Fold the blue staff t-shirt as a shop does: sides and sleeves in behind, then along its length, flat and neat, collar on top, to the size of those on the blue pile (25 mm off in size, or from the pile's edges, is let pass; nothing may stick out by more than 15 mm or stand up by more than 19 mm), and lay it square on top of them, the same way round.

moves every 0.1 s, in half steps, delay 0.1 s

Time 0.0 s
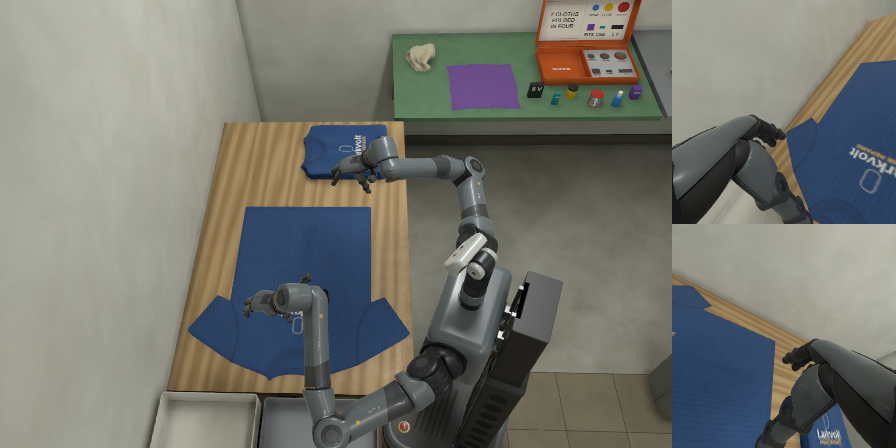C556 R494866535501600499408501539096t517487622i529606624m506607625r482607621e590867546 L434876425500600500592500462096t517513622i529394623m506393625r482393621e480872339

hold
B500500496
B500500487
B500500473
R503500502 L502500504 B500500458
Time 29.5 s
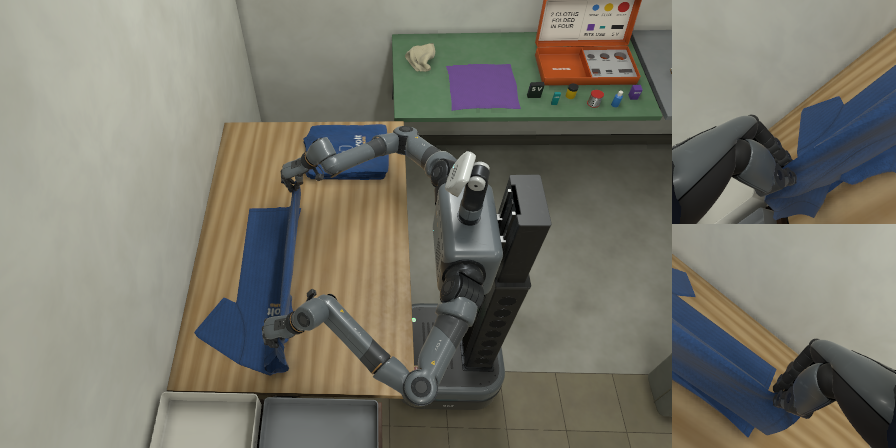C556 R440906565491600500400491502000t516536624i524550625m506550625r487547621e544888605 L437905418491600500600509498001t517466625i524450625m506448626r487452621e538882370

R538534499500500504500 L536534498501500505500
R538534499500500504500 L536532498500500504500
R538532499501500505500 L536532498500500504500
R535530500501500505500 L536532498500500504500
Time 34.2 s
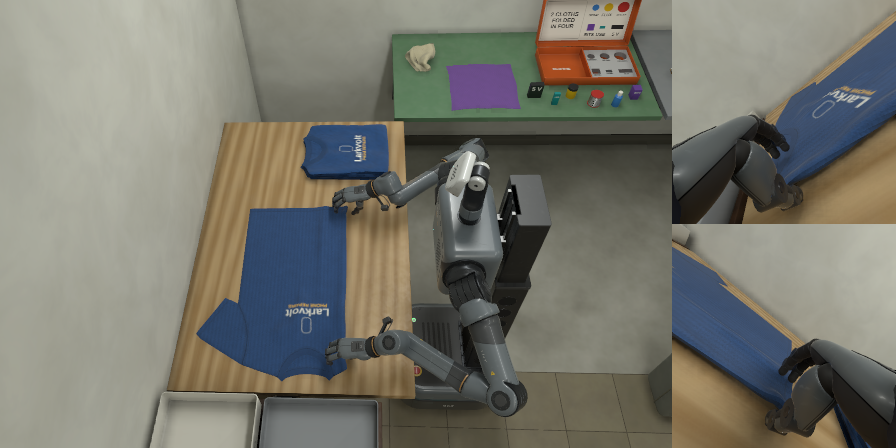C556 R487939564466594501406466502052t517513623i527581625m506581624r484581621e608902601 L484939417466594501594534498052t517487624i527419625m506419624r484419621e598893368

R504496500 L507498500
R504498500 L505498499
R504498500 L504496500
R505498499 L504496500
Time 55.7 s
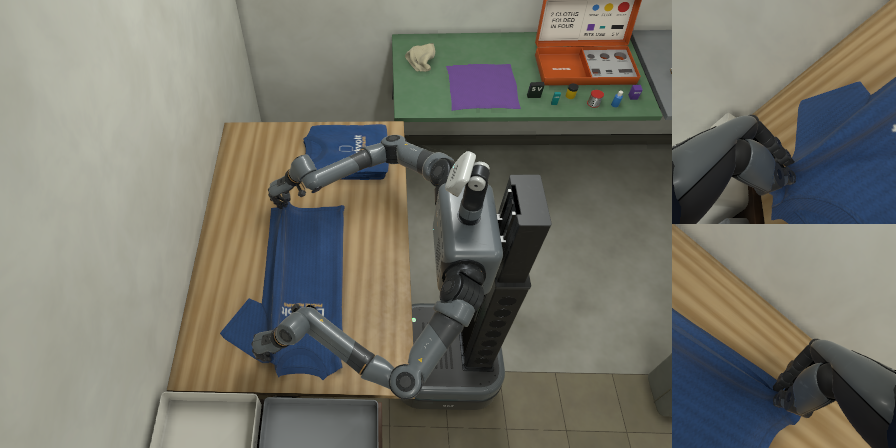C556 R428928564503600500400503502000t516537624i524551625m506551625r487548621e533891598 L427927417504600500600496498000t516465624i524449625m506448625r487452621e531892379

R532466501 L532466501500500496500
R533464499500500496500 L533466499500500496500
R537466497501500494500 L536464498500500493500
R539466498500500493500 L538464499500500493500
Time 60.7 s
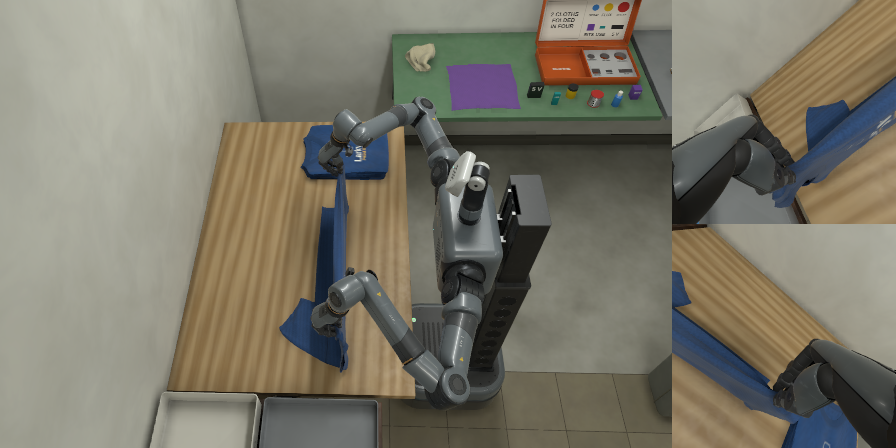C556 R481880563531595500405531502000t516537624i524551625m506551625r487548621e556862614 L480880416531595499595469498000t516465624i524449625m506449625r487452621e554861363

R519500500 L513500498499500497500
R523502500501500498500 L517500499
R523502500499500497500 L516502500499500497500
R521504501499500497500 L512504500
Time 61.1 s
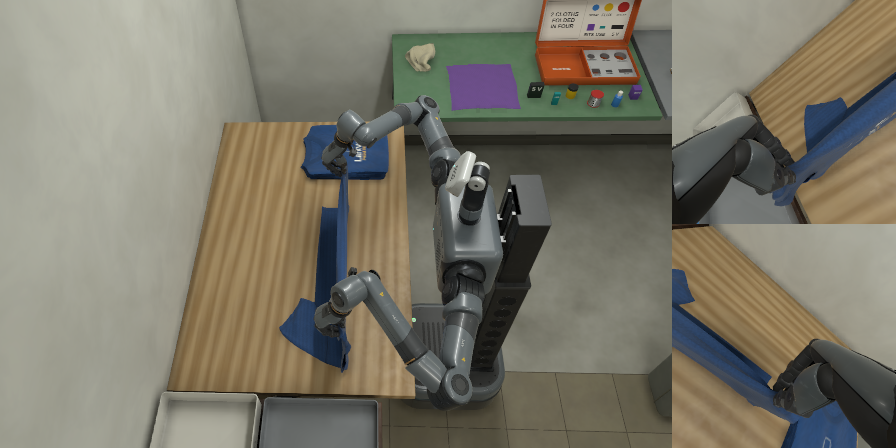C556 R485881562532595500405532502000t516537624i524551625m506551625r487548621e559861614 L483880416532595499595468498000t516465624i524449625m506449625r487452621e555861362

R517506499500500496500 L510506499501500498500
R513508498 L508508498500500496500
R507508500499500497500 L505508499
R502512501 L500510500
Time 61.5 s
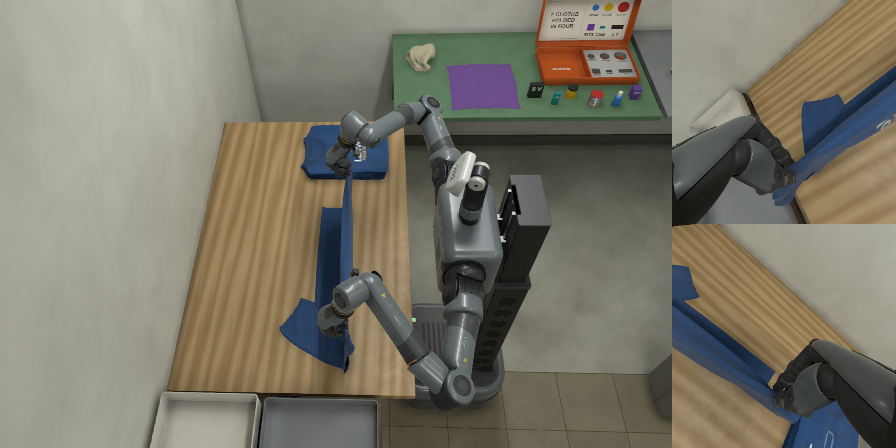C556 R488882562534594500406534502000t516537624i524551625m506551625r487548621e562861615 L485882416534594499594466499000t516465624i524449625m506449625r487452621e557861362

R496514502 L496514502
R492520502 L490520501
R488524500 L487526499
R484528500 L484528500
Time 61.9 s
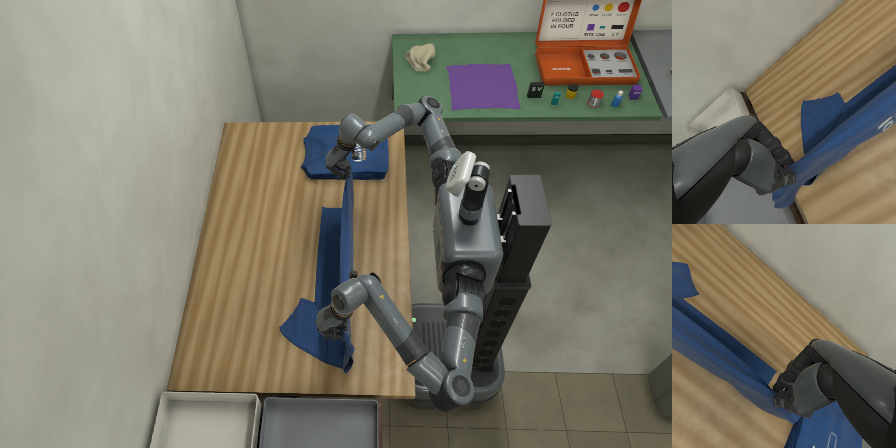C556 R487886563534594499406534502000t516537624i524551625m506551625r487548621e562862615 L484885416534594499594466499000t516465624i524449625m506449625r487452621e557862362

R481528500 L484530500
R481528500 L481528500
R481528500 L481528500
R478528501 L478526501
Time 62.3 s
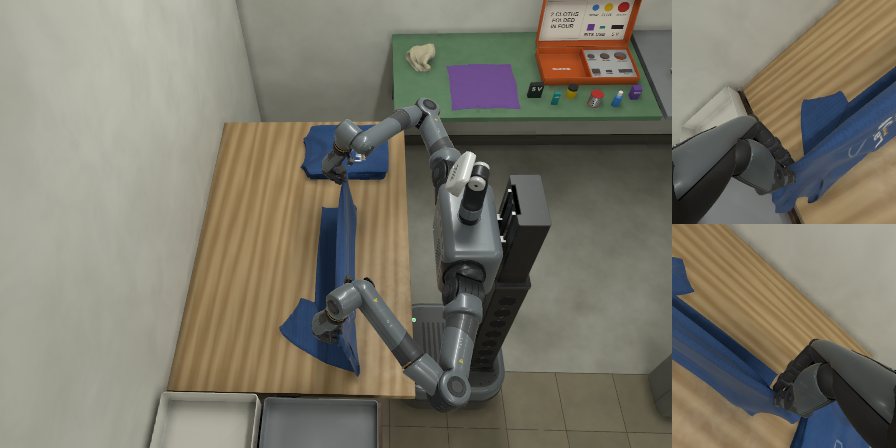C556 R483892562534594499406534502000t516537624i524551625m506551625r487548621e560864615 L480892416534594499594466499000t516465624i524449625m506449625r487452621e555864362

R476526502501500503500 L477526500
R474526501 L474526501501500503500
R474526501 L474528501
R471526501 L472528500
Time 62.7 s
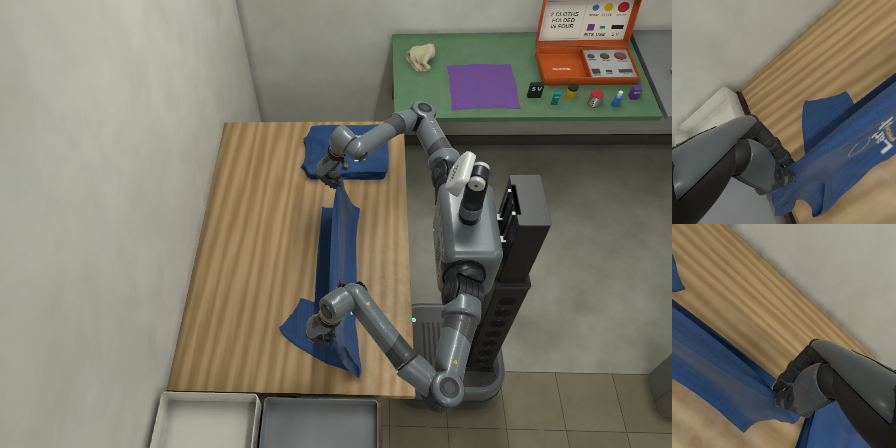C556 R478898563534594500406534502000t516537624i524551625m506551625r487548621e557867614 L474898417534594499594466498000t516465624i524449625m506449625r487452621e552867363

R468528502499500502500 L469528500
R467528501 L467528501
R465528500501500503500 L465528500501500503500
R465526500 L464526502
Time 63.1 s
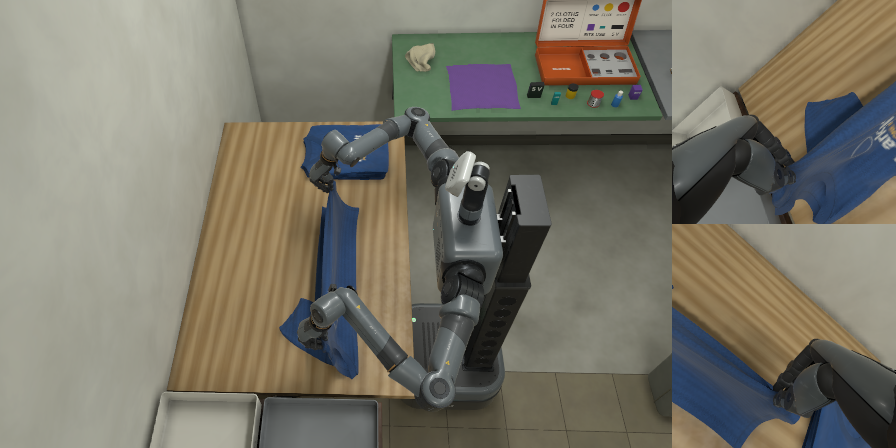C556 R471904563533594499406533502000t516537624i524551625m506551625r487548621e552872612 L468904417534594499594466498000t516465624i524449625m506449625r487452621e547872365

R465528500 L465526500
R464528502 L465528500
R464528502499500502500 L464528502501500503500
R464526502 L464528502
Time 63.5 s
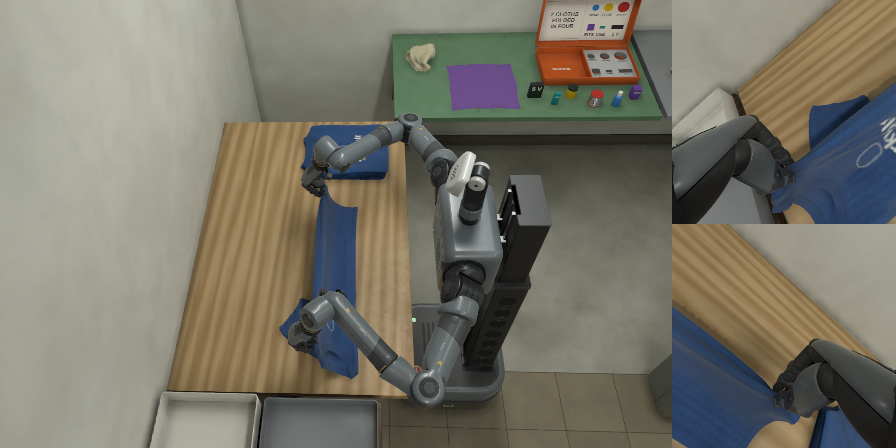C556 R463911563533595500405533502000t516537624i524551625m506551625r487548621e547877610 L460910417533594499594467498000t516465624i524449625m506449625r487452621e542876367

R467526501501500503500 L465526500
R467526501 L467526501
R467528501 L468528502499500502500
R467528501499500502500 L468528499
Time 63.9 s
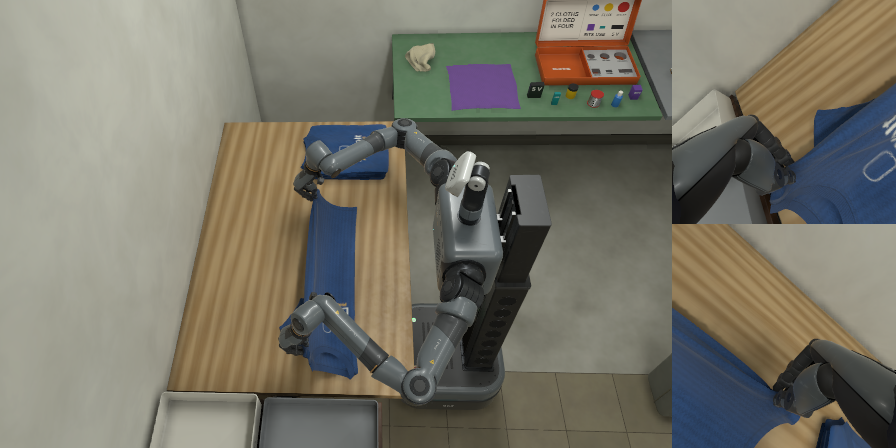C556 R455917563532595500405532502000t516537624i524551625m506551625r487548621e542880607 L452916417532595499595468498000t516465624i524449625m506449625r487452621e537880371

R468528502 L468528499
R469528500 L469528500
R469528500 L469528500
R468526502 L469528500
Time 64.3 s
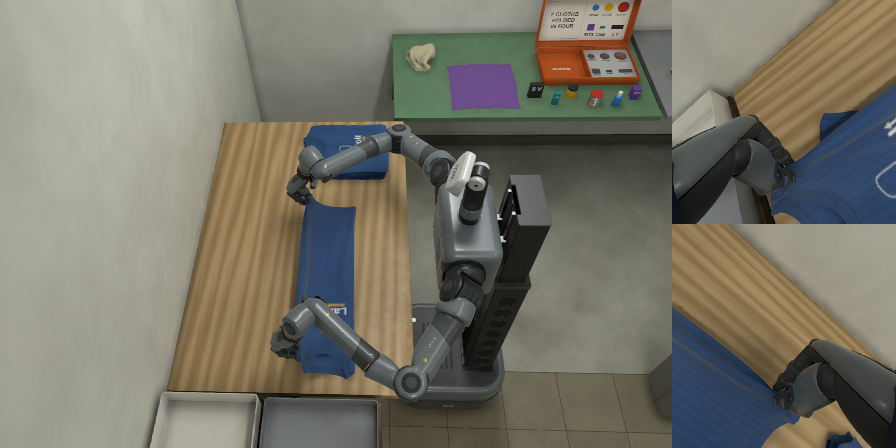C556 R448923563531595500405531502000t516537624i524551625m506551625r487548621e538884603 L445923417532595499595468498000t516465624i524449625m506449625r487452621e533884374

R471528501 L471528501
R471528501 L471526501
R471526501 L471526501
R471524501 L472524500
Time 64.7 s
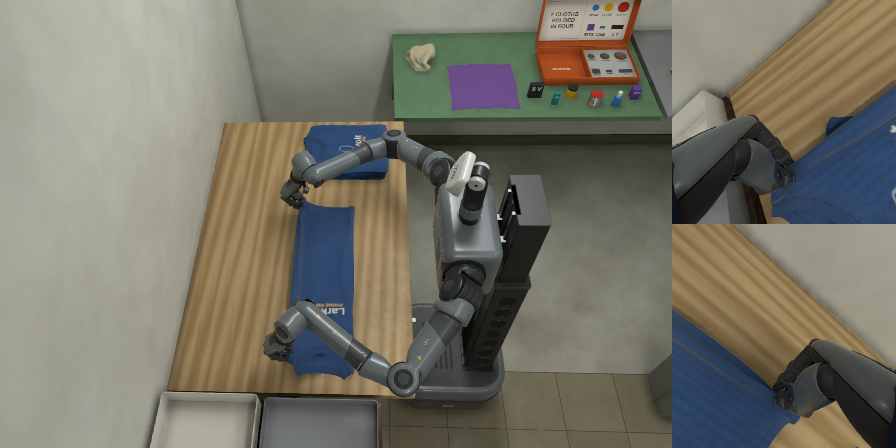C556 R442929563531595500405531501000t516537624i524551625m506551625r487548621e533886600 L439929417532595499595468498000t516465624i524449625m506449625r487452621e529886378

R474522501 L472524500
R474520501 L474520501502500501500
R474518501 L474518501
R477516500 L476516502
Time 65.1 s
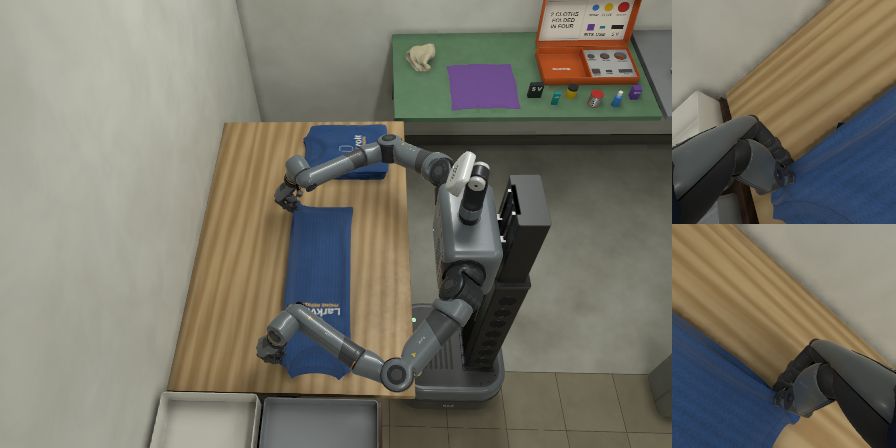C556 R436934563531595500405531502000t516537624i524551625m506551625r487548621e529888596 L433934417532595499595468498000t516465624i524449625m506449625r487452621e525888382

R477514500 L478514501
R478512501 L478512501
R478510501 L478510501
R480508502 L481508500
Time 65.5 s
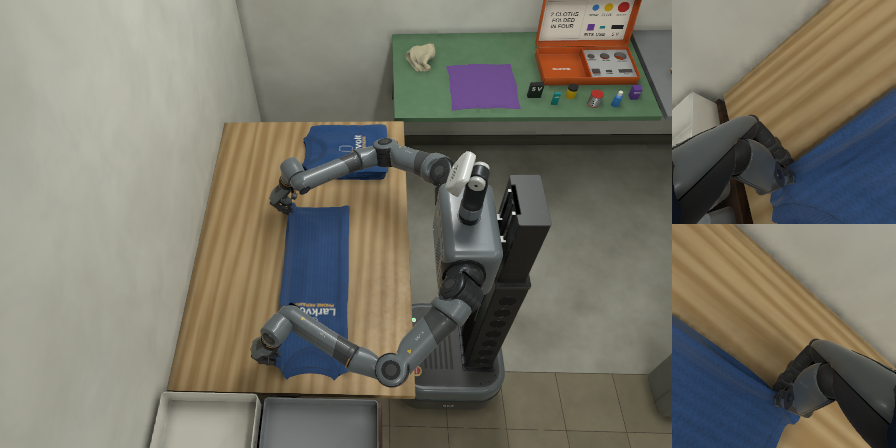C556 R431937563531595500405531501000t516537624i524551625m506551625r487548621e526889592 L428937418532595499595468498000t516465624i524449625m506449625r487452621e521889386

R481510500 L481508500
R484508500 L482508499
R484506500 L484506500499500502500
R486504501 L486504501
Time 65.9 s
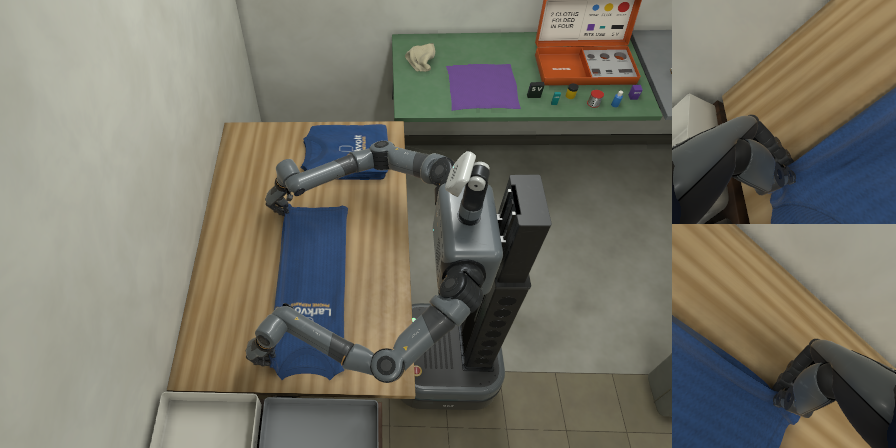C556 R427939564531595500405531501000t516537624i524551625m506551625r487548621e522889589 L424939417532595499595468498000t516465624i524449625m506449625r487452621e518889389

R486504501 L486504501
R487504502 L487504499
R488502500 L488504500
R493500500
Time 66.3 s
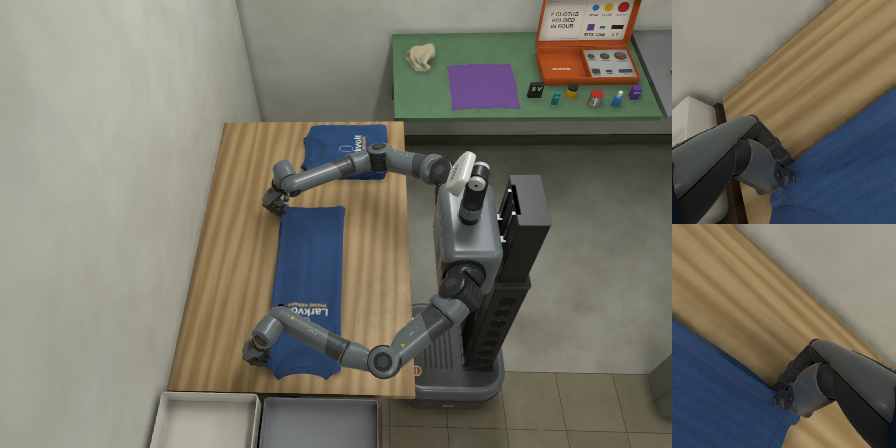C556 R424940564531595500405531502000t516537624i524551625m506551625r487548621e520889586 L421940418531595499595469498000t516465624i524449625m506449625r487452621e516889392

hold
hold
hold
hold
hold
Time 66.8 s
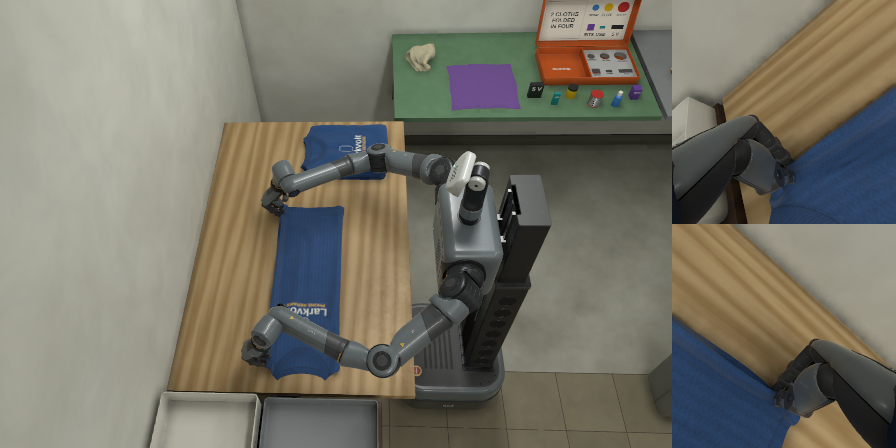C556 R423940564531595500405531502000t516537624i524551625m506551625r487548621e519889585 L420940418531595499595469498000t516465624i524449625m506449625r487452621e516889393

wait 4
R507492500 L505490499
R514484499 L514482499
R521476501 L519476500
R523474500 L522474499
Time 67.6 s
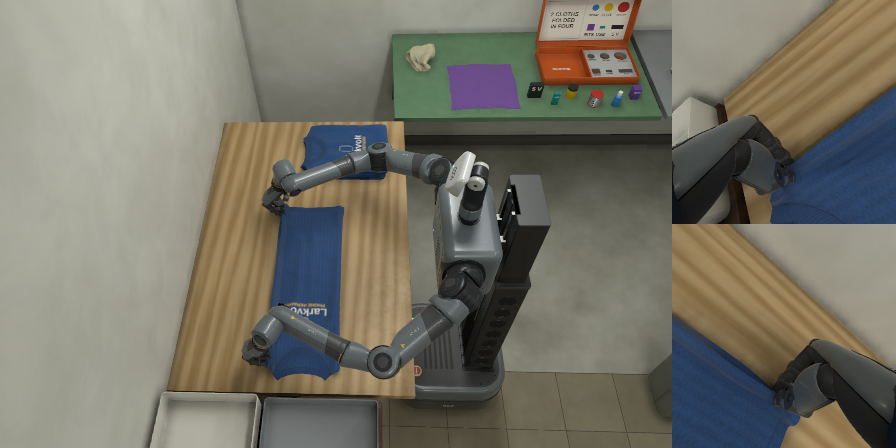C556 R424939564531595500405531502000t516537624i524551625m506551625r487548621e520889587 L422938417531595499595469498000t516465624i524449625m506449625r487452621e517889391

R525472501 L524472498
R525470501e516486524 L528470500
R528468500 L528466500
R531464500 L531464500e517484475
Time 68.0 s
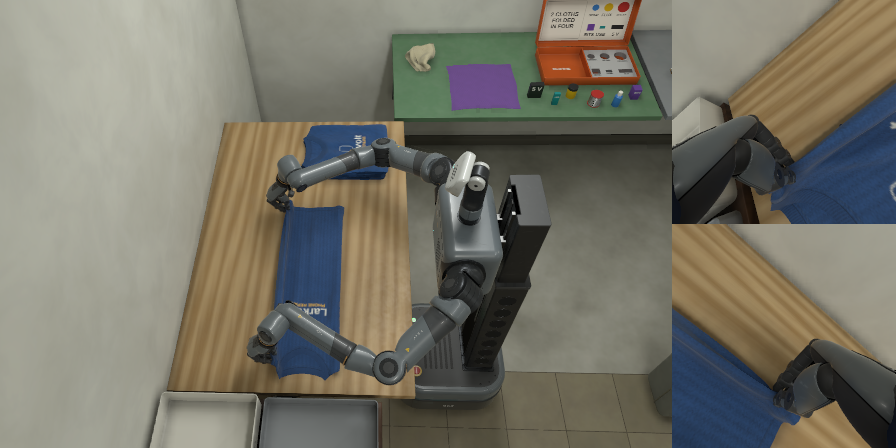C556 R430933564531595500405531502000t516537624i524551625m506551625r487548621e524887591 L427932417531595499595469498000t516465624i524449625m506449625r487452621e520888387

R533464499 L532464498
R532462498 L532462498
R533462499 L533462499
R532460501 L533462499
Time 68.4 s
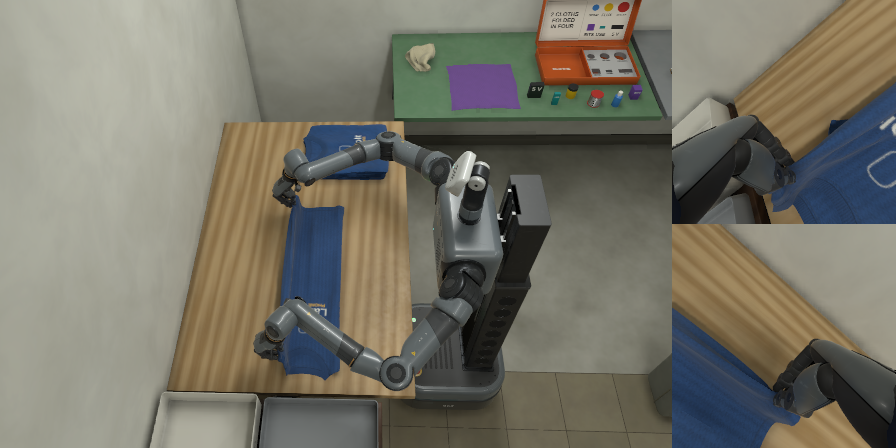C556 R436925563531595500405531502000t516537624i524551625m506551625r487548621e528885596 L433924417530595499595470498000t516465624i524449625m506449625r487452621e524885381

R532460501 L533462499
R533462499 L533460499
R533462499 L532460498
R532462501 L532462498
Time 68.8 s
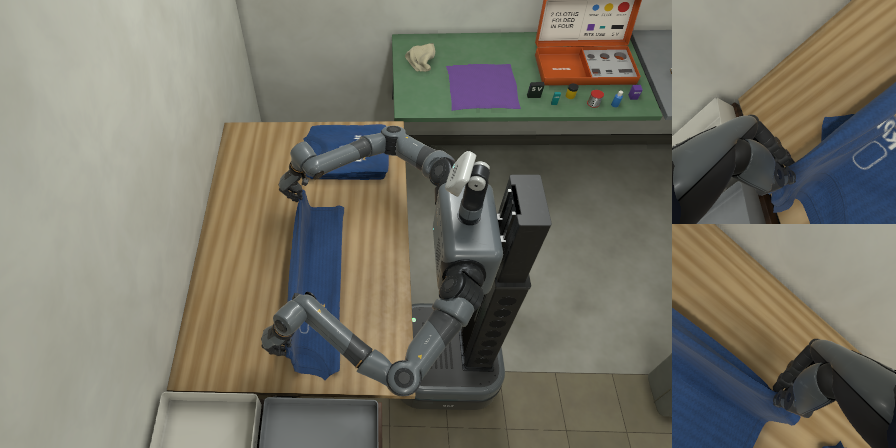C556 R443916563530595500405530502000t516537624i524551625m506551625r487548621e533882601 L440916417530595499595470498000t516465624i524449625m506449625r487452621e528882377

R531462500 L532464498
R532466498 L531464500
R528466500 L529466499
R528468500 L526468499
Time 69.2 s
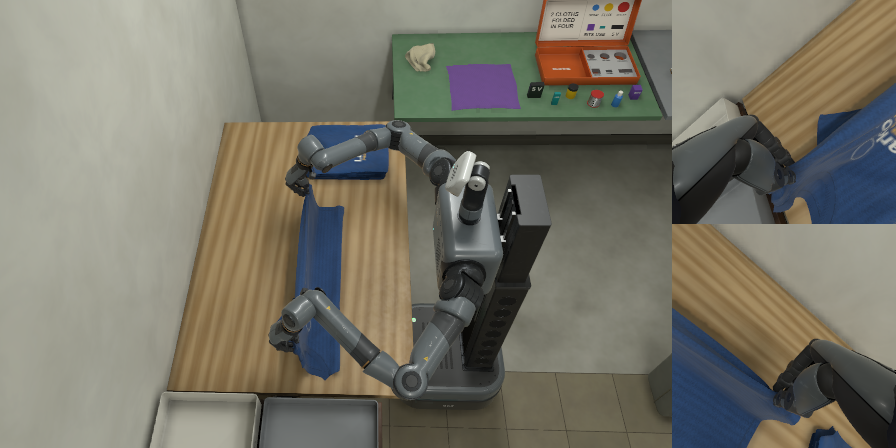C556 R450908563530595500405530502000t516537624i524551625m506551625r487548621e536879604 L447908417530595499595470498000t516465624i524449625m506449625r487452621e532879374

R525470501 L523472500
R522474499 L522474499
R519478500 L520476498
R517482499 L517480499
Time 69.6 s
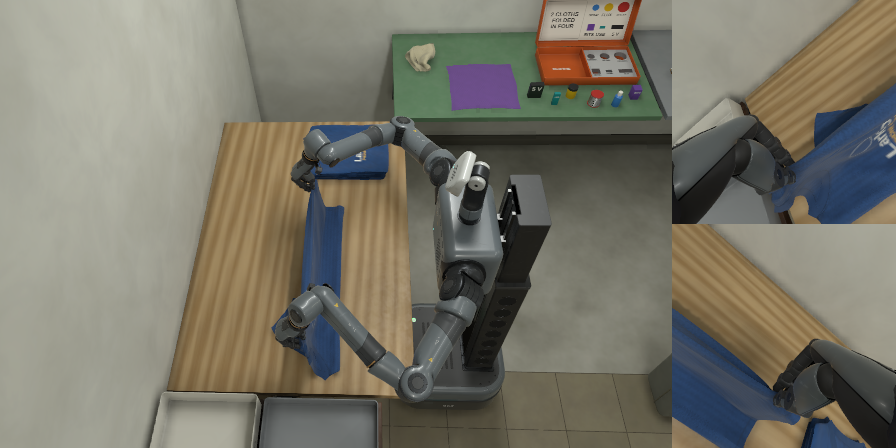C556 R456902563531595500405531502000t516537624i524551625m506551625r487548621e539876606 L452901417530595499595470498000t516465624i524449625m506449625r487452621e535876371

R511488502 L510488499
hold
hold
R498500499
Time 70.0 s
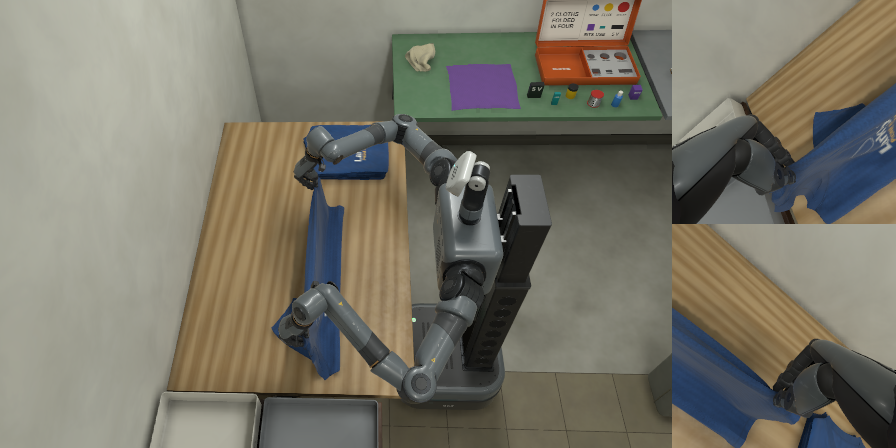C556 R458899563531595499405531502000t516537624i524551625m506551625r487548621e541875607 L455899417530595499595469498000t516465624i524449625m506449625r487452621e536875370

hold
hold
hold
hold
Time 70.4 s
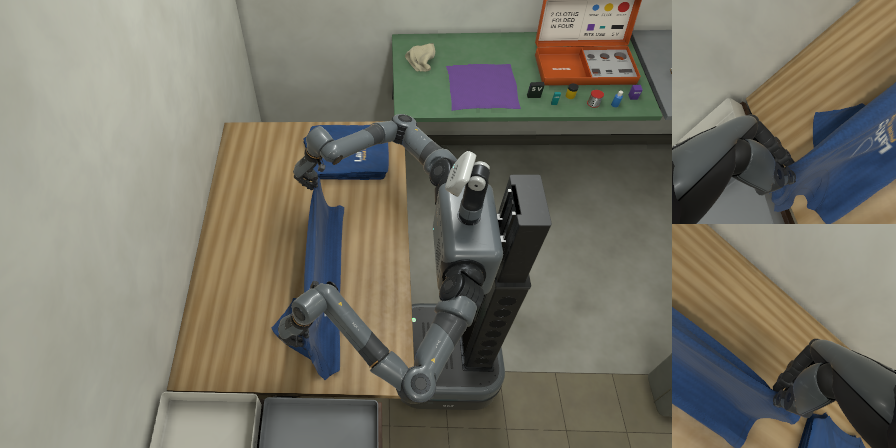C556 R458899563531595499405531502000t516537624i524551625m506551625r487548621e540875607 L455899417531595499595469498000t516465624i524449625m506449625r487452621e536875370

hold
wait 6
R495500501 L494500499
R487502502 L487502499
R481504500 L481504500
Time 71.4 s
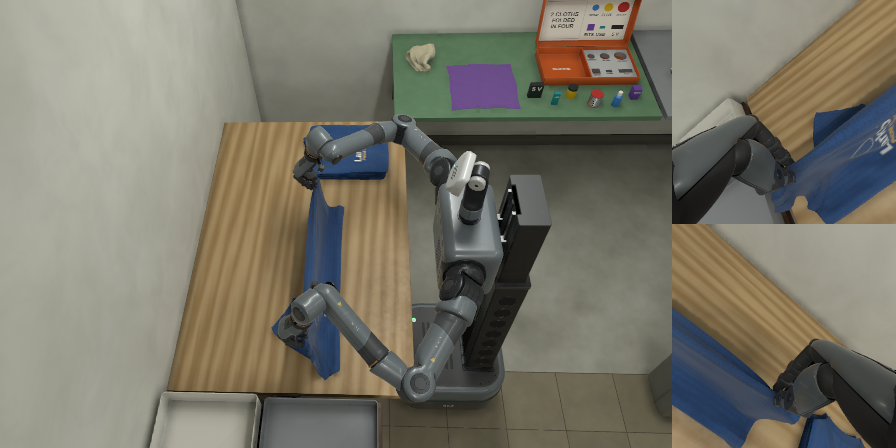C556 R457899563531595499405531502000t516537624i524551625m506551625r487548621e540875607 L454899417531595499595469498000t516465624i524449625m506449625r487452621e535875371

R478504501 L478504501
R477502500 L477504500
R474504501 L474504501
R474504501 L474504501
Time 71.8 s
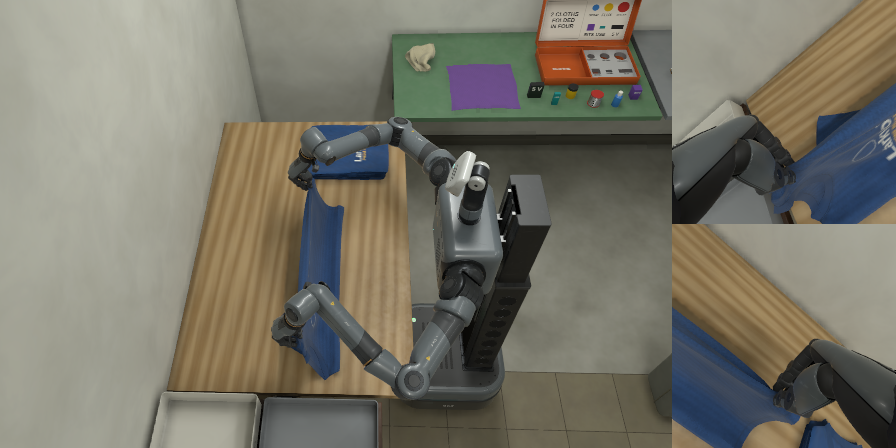C556 R452900563531595500405531501000t516537624i524551625m506551625r487548621e537876605 L449900417531595499595469498000t516465624i524449625m506449625r487452621e532876373

R474504501 L474504501
R471504501 L472502500
R471504501 L472504500
R474504501 L472506500
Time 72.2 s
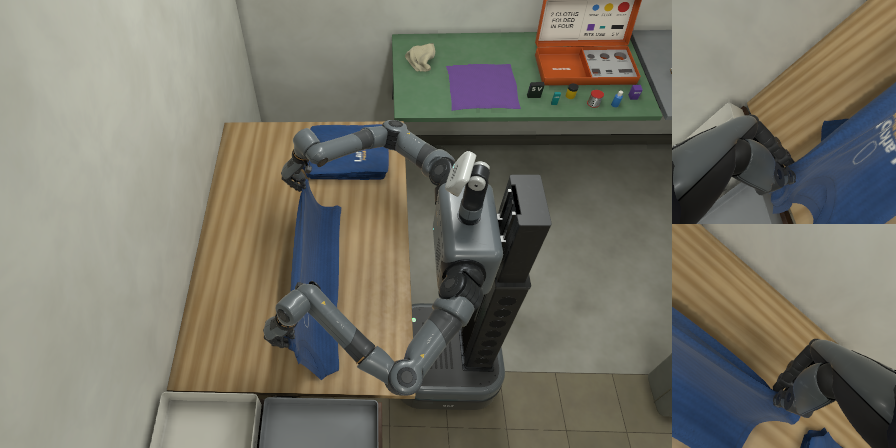C556 R446901563531595500405531502000t516537624i524551625m506551625r487548621e532877602 L443901417531595499595469498000t516465624i524449625m506449625r487452621e528877376

R474506501 L474504501
R476504502 L476504502
R478502501 L478502501
R481502500 L481502500
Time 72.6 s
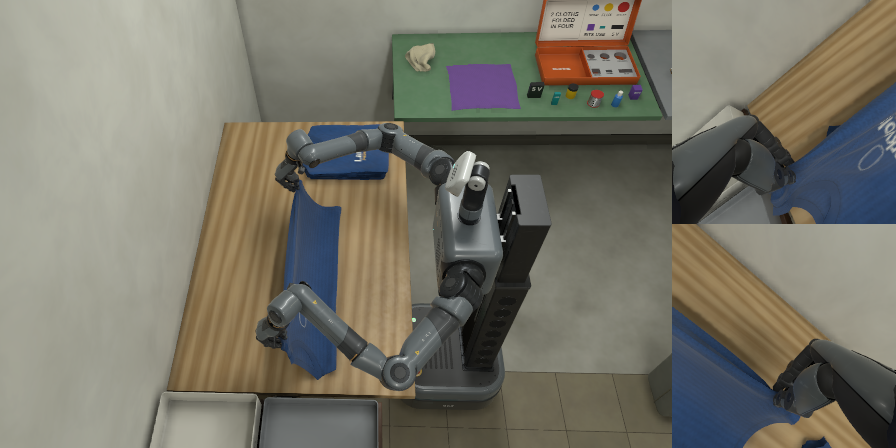C556 R440903563531595500405531502000t516537624i524551625m506551625r487548621e528877599 L437902417531595499595469498000t516465624i524449625m506449625r487452621e524877379

R486502501 L487502499
R493502500 L493502500
hold
L500498500
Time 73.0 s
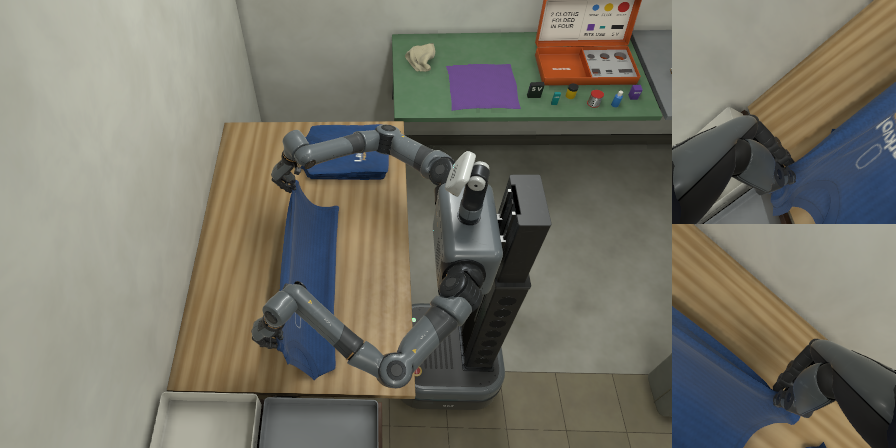C556 R438903563531595500405531501000t516537624i524551625m506551625r487548621e526877597 L435903417531595499595469498000t516465624i524449625m506449625r487452621e521877381

hold
hold
hold
hold
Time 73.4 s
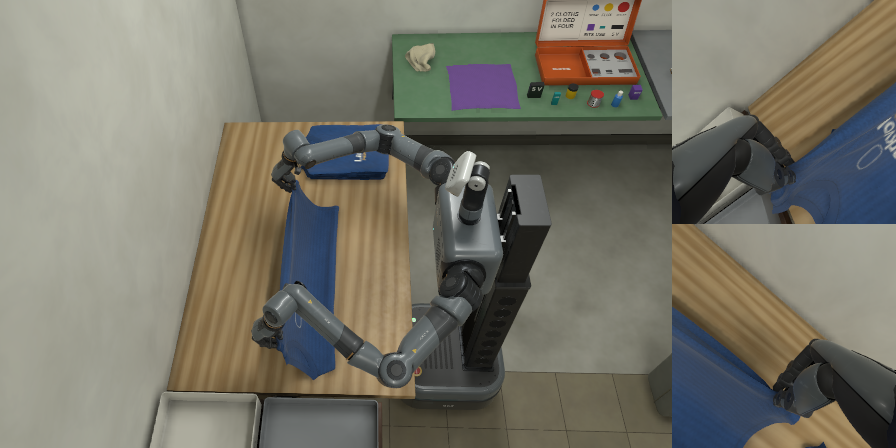C556 R438903563531595500405531502000t516537624i524551625m506551625r487548621e526877597 L435903417531595499595469498000t516465624i524449625m506449625r487452621e521877381

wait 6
R503506499 L503506499
R504514500 L504514500
R504520500 L505520499
R504522500 L505522499
R503522499 L504524500
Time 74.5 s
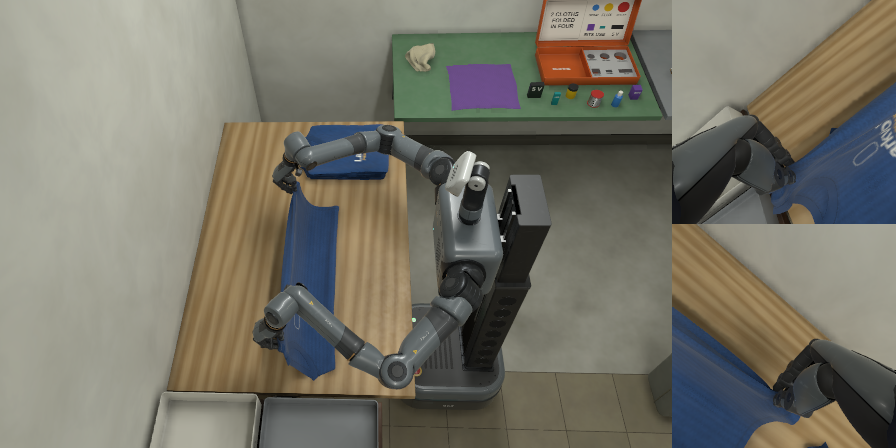C556 R438906563531595500405531502000t516537624i524551625m506551625r487548621e527878597 L435905417531595499595469498000t516465624i524449625m506449625r487452621e522878381

R503524499 L503524499e506502494
R503526499e509506505 L503526499
R502528501 L503528499
R502528501 L502528501
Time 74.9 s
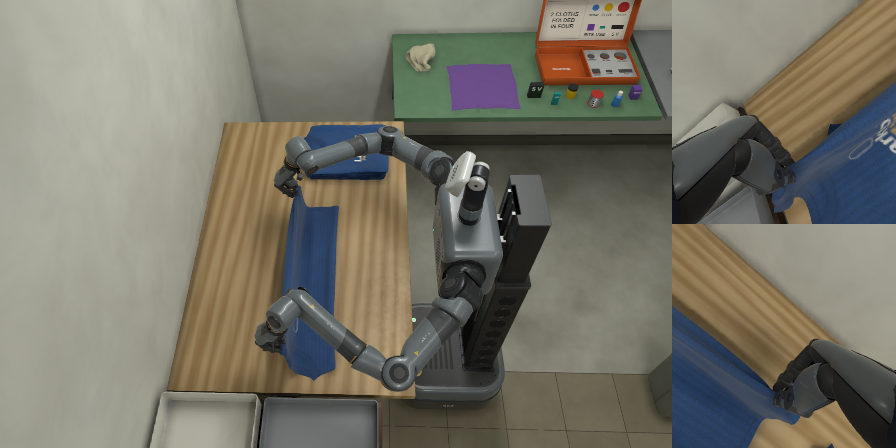C556 R439911563531595500405531502000t516537624i524551625m506551625r487548621e528880598 L436911417531595499595469498000t516465624i524449625m506449625r487452621e524880380

R500530500 L500528500
R497530501 L497530501
R495530501 L494532499
R488530500 L488532500
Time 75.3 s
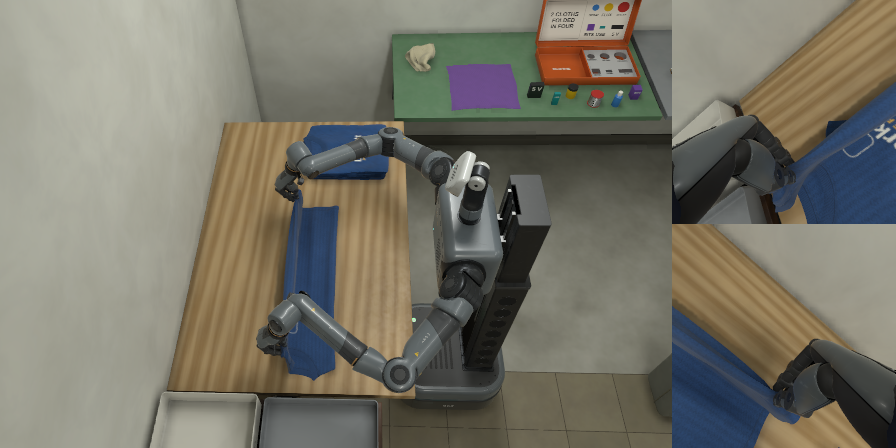C556 R439918563531595500405531502000t516537624i524551625m506551625r487548621e529882598 L436917417531595499595469498000t516465624i524449625m506449625r487452621e525882380

R484530500 L483530501
R478530501 L479530499
R477530500 L478528501
R477528500 L477528500
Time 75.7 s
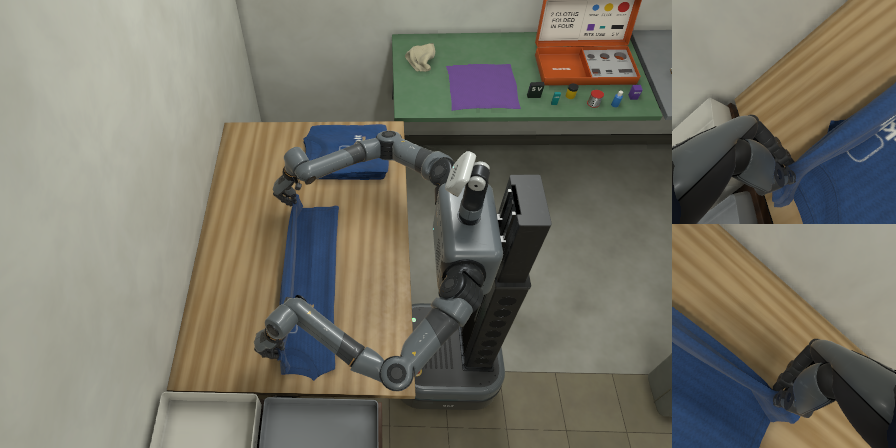C556 R436924563531595500405531502000t516537624i524551625m506551625r487548621e528885596 L433924417531595499595469498000t516465624i524449625m506449625r487452621e523885382

R478526501 L477526500
R477526500 L477526500
R476524502 L476526502
R474524501 L474522501
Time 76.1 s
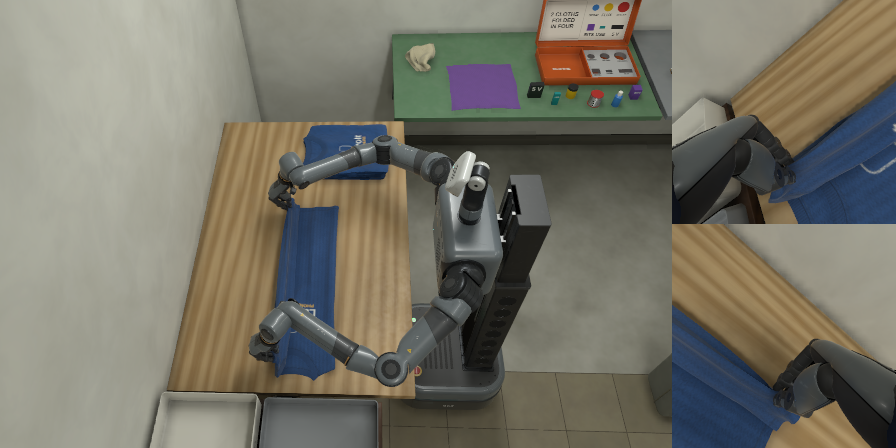C556 R431930564531595500405531502000t516537624i524551625m506551625r487548621e524886592 L427930417531595499595469498000t516465624i524449625m506449625r487452621e520886386

R474522501 L474522501
R474520501 L474520501
R474518501 L474516501
R474514501 L476514502
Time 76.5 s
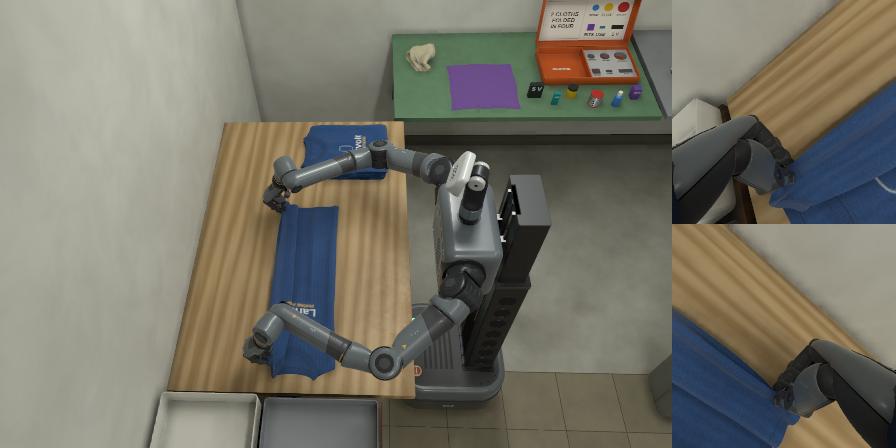C556 R425935564531595500405531502000t516537624i524551625m506551625r487548621e520887587 L422935418531595499595469498000t516465624i524449625m506449625r487452621e516887391

R475512499 L476514502
R476510502 L475510499
R476510502 L477508500
R478508501 L478506501
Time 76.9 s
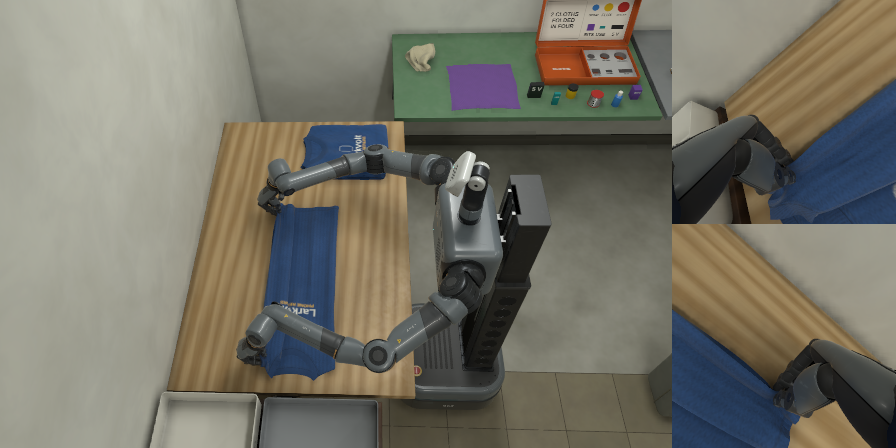C556 R419938564531595500405531502000t516537624i524551625m506551625r487548621e516887582 L416938418531595499595469498000t516465624i524449625m506449625r487452621e512887397

R481506500 L480508502
R481504500 L481504500
R484502500 L484504500
R491502499
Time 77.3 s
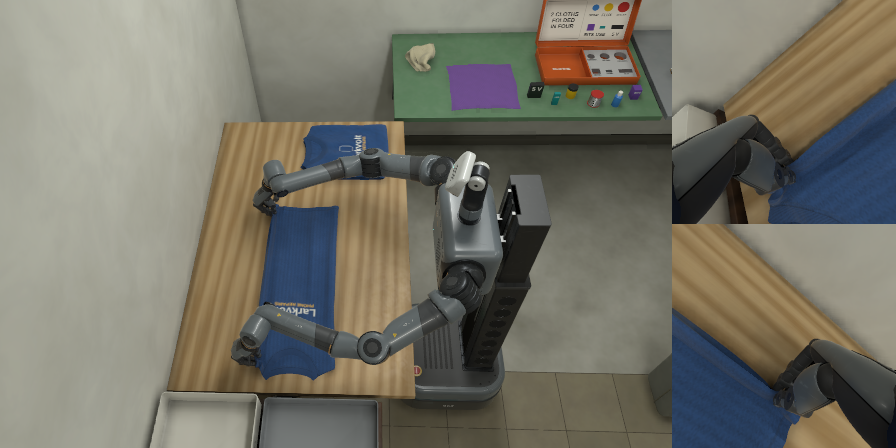C556 R415940564531595500405531502000t516537624i524551625m506551625r487548621e512886576 L412940418531595499595469498000t516465624i524449625m506449625r487452621e509886402

L498500499
hold
hold
L500500500
